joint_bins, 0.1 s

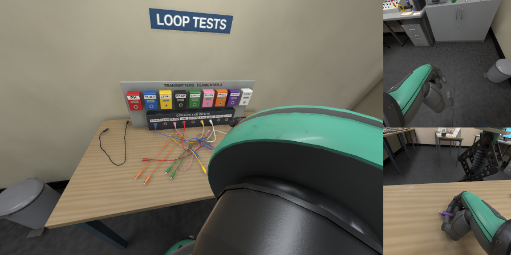R joints -39 76 9 67 96 -101 -133, 78 -615 -4, -48 -21 -85, -39 92 0, 0, tips 18 35 106, 19 57 107, 7 44 68, -10 40 60, -21 40 55. L joints 35 103 -45 129 53 -64 131, 422 420 175, 37 -26 -89, -25 -95 18, 9, tips 17 -30 107, 18 -65 107, 7 -43 74, -10 -40 66, -21 -39 59. Torso joints 292. Base. Head -52 37. Camera 87 -68 557, 45 -63 -64, -78 -62 6

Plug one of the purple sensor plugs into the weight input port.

128 128 128 128 128 128 128 0 128 129 127 128 127 127 128 128 127 128 128 127 128 128 128 128 128 128 128 128 128 128 26 128 128 128 128 128 128 128 128 128 128 128 128 128 128 128 128 128 128 128 128 128
